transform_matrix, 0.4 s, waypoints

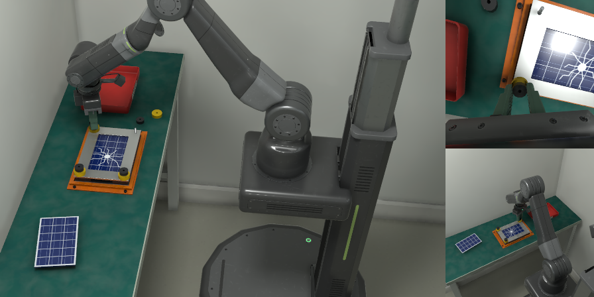R 610 -100 59, 0 0 -100, -33 95 0, 23. Base. Camera 167 1401 1376, 3 -74 -68, -100 -8 4
matrix: -0.945 -0.327 -0.002 0.610 -0.327 0.945 -0.001 -0.100 0.003 0.000 -1.000 0.059; gripper: 0.023
base: 0.000 0.000 0.000

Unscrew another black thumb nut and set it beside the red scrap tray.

matrix: -0.451 -0.893 -0.002 0.610 -0.893 0.451 -0.002 -0.100 0.003 0.001 -1.000 0.058; gripper: 0.017
